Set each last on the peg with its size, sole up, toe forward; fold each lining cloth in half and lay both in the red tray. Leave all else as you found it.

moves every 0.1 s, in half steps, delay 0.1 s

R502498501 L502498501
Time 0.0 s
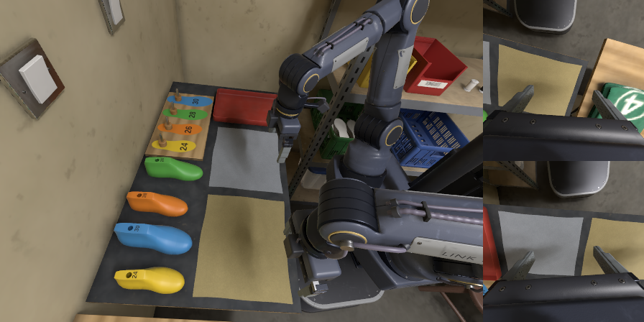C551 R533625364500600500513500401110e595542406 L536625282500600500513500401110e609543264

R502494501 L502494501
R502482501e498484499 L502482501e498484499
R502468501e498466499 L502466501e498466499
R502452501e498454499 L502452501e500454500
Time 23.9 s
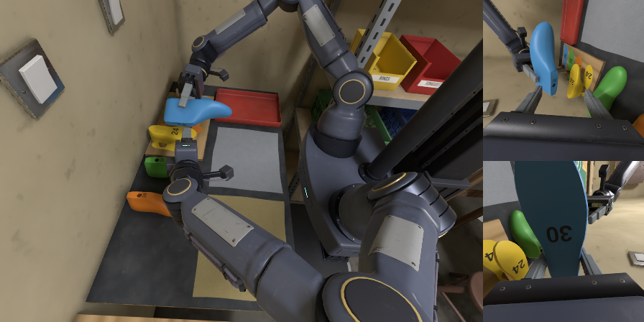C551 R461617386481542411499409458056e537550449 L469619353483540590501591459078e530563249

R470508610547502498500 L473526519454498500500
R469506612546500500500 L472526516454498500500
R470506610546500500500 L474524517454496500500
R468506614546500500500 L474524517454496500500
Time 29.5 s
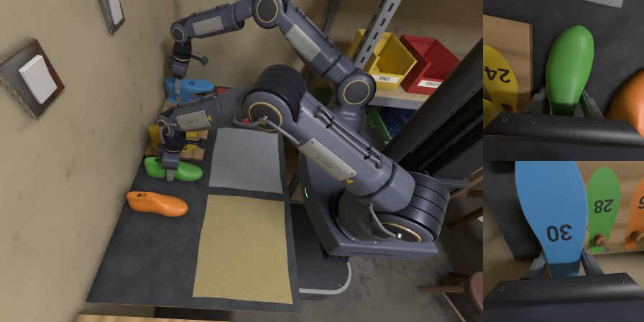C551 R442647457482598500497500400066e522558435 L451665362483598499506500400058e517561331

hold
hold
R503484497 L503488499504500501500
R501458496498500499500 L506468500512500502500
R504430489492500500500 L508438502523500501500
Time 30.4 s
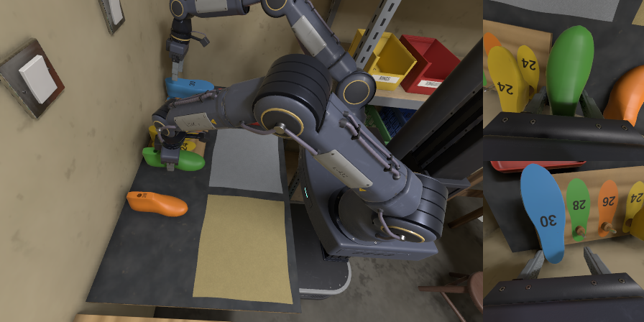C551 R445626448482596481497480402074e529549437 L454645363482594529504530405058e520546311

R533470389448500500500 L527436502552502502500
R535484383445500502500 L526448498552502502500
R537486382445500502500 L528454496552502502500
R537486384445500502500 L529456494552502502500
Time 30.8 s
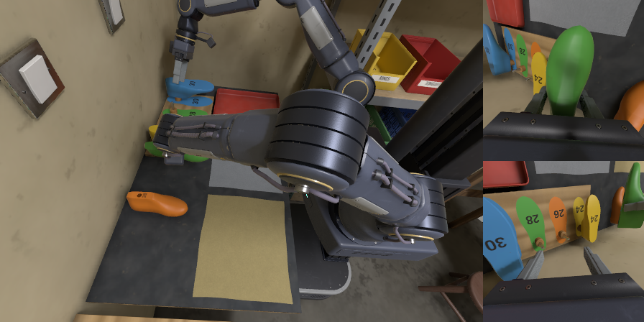C551 R450622427481585450497449414074e534546441 L459635364482580557503559419058e521545292

R537484384445500502500e512504523 L529456494552502502500
R535484387445500502500 L529456494552504502500
R535484387445500502500 L529456494551504499500
R535484387443500501500 L530456493552504500500
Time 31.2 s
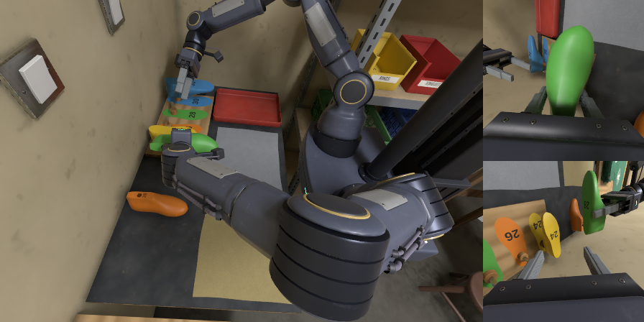C551 R457619403480559422498420440074e538545446 L464627363483554582501584445058e522555267

R535484389445500502500 L530456493552502502500
R536484392445500502500 L528456490552502502500e518628422
R535482394445500502500 L528456490550504501500
R532484405451500501500 L526460489546504502500
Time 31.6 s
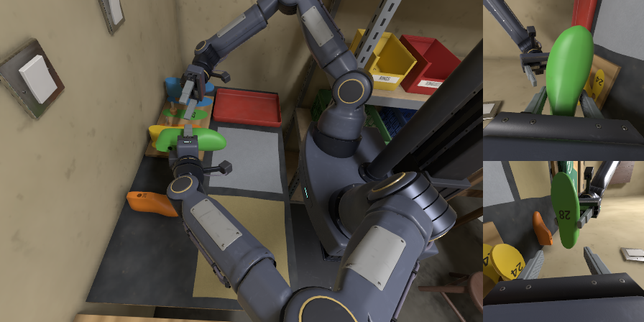C551 R464615380480524405499403475074e537552452 L470618361484521597500598479058e525577248

R525486428462500501500 L521468494534502500500
R519490453475500500500 L514478496521500500500
L507490498510500501500
R503498497
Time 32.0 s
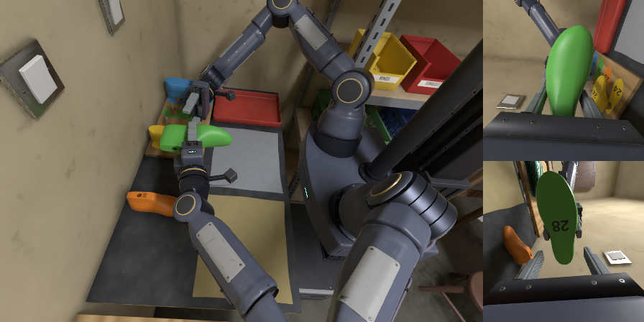C551 R468613367479501402500400499074e533564456 L473613359485500599499600500058e529596241

hold
hold
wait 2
R502502501 L503498503
hold
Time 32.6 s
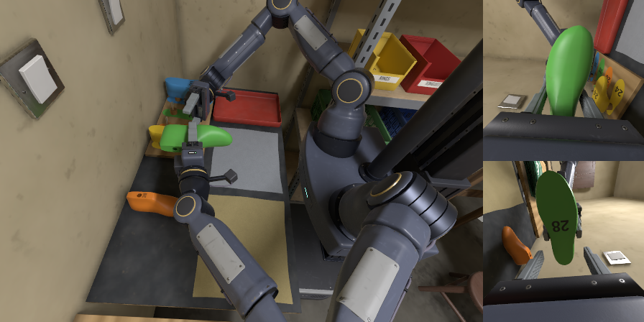C551 R468613367479501402500400499074e533564456 L473613359485499599500600501058e529597241

R502502501 L503498503
hold
hold
R502498482
R499496462500498500500
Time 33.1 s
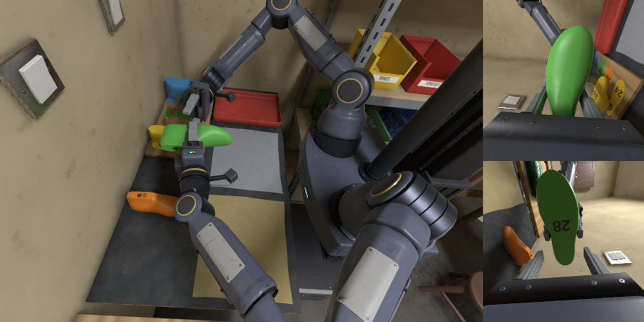C551 R468614367479501402500400499074e533564456 L473613360485499599500600501058e529597241

R497496451
R494498452
R495500456
R496500465502500501460
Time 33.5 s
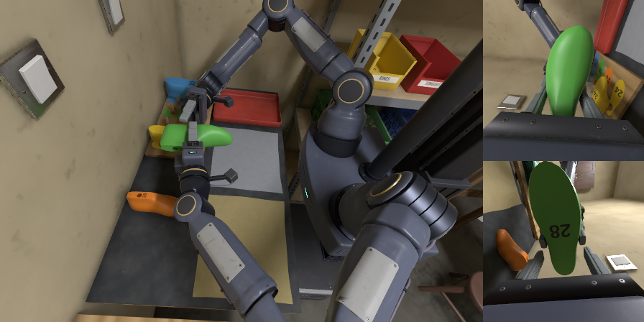C551 R467613358481501402500400499074e529565453 L473613360485499599500600501058e529597241

R498498480502500501460
R500496492500500500460
R503498499500502500460
R502498501500500500460
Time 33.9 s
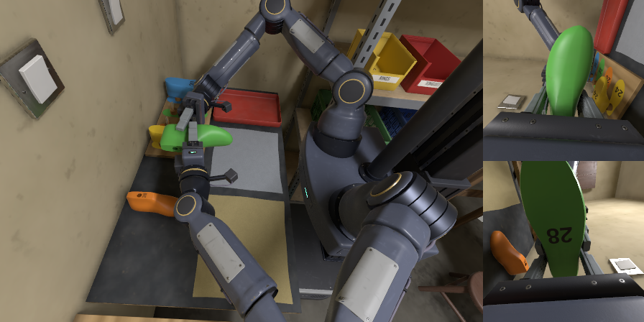C551 R466613353481501402500400499052e527566450 L473613360485499599500600501058e529597241

R502498501500500500490 L502498501500500500500
R503498499500500500490 L500498500500500500517
R504498499499500502490 L502498501
hold
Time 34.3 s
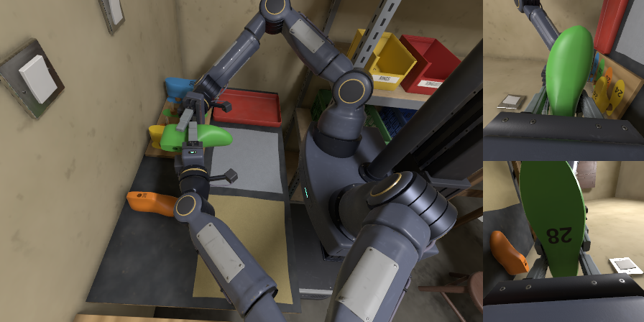C551 R466613353480501402500400499052e527566450 L473613360485499599500600501058e529597241

hold
hold
hold
R501498504501500498500 L503500497498500499500
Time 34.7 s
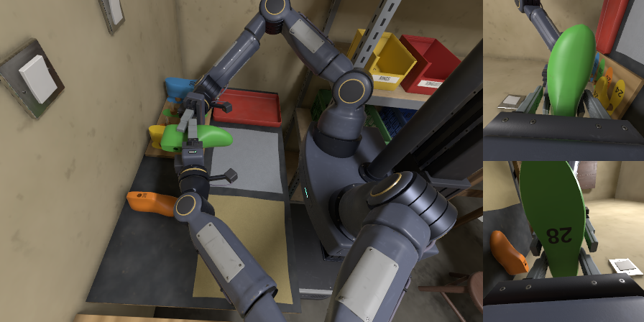C551 R466614353480501402501400499052e527566451 L473613360485499599500600501075e529597241

R504500526509500499500 L505502477489500501500
R508500555519500500500 L506506454479500502500
R501504584534500500500 L498514441464498501497
R487510601544500499500 L484524443454498500500
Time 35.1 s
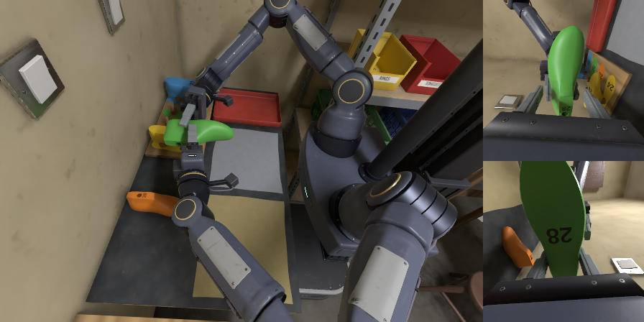C551 R467614361480511403500401489052e530562451 L474614353485510598499599490075e532590239

R470514608553500498500 L468530456446498500500
R462514608558500497500 L459532470443498501500
R456512608559502500500 L457532476445498502500
R455512610559502500500 L457532476445498502500
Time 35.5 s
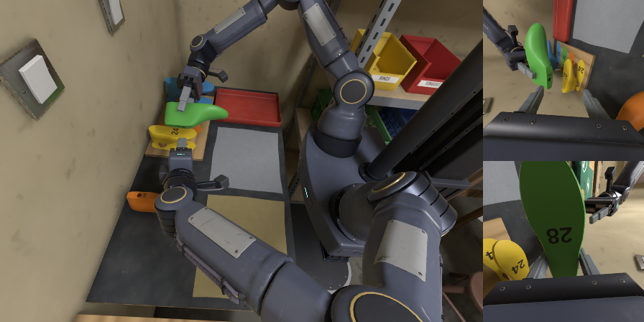C551 R461618383481548414499412452052e536547446 L466621345483546587499588453072e532564246

R456512612559502498500 L456530474443498501500
R456512612559500498500 L456528474443500501500
R456510614559500500500 L456528472443500501500
R456510614559500500500 L458530472445500502500
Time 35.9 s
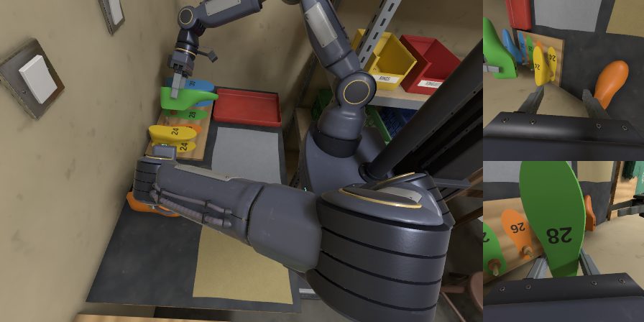C551 R451621407482579442498440420052e535542438 L457627339483576562499563422072e528548265

R457514610559502500500 L459528470446500500500
R462522601559502500500 L459530470444500499500
R472540577552500500500 L465540472444500499500
R482558551544500499500 L472554475446500500500
